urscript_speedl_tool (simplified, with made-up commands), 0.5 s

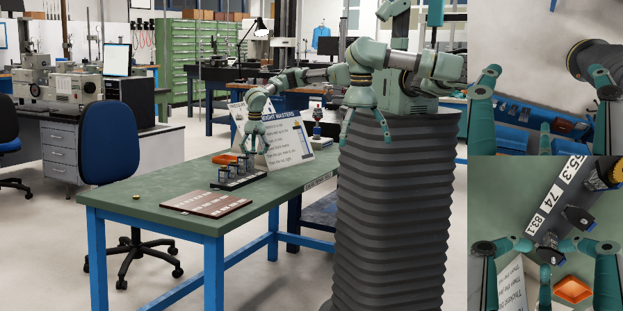R 91 491 2264, -1 100 0, -87 -1 48, 43, tips 0 -30 132, 26 15 132, -26 15 132. L 356 278 1507, 0 100 0, -30 0 95, 142, tips 0 82 147, 71 -41 147, -71 -41 147. Base. Camera 582, 0 22 98, 100 -1 0

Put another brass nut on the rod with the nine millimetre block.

right: speedl(in_tool([0.001, 0.001, -0.079, 0.02, -0.01, 0.00]), a=5)
right: rq_move(177)
right: set_thumb([0.000, 0.000, 0.000])
right: set_index([0.000, 0.000, 0.000])
right: set_middle([0.000, 0.000, 0.000])
left: speedl(in_tool([0.000, 0.000, 0.000, 0.00, 0.00, 0.00]), a=5)
left: rq_move(0)
left: set_thumb([0.000, 0.000, 0.000])
left: set_index([0.000, 0.000, 0.000])
left: set_middle([0.000, 0.000, 0.000])
set_base([0.000, 0.000, 0.000])
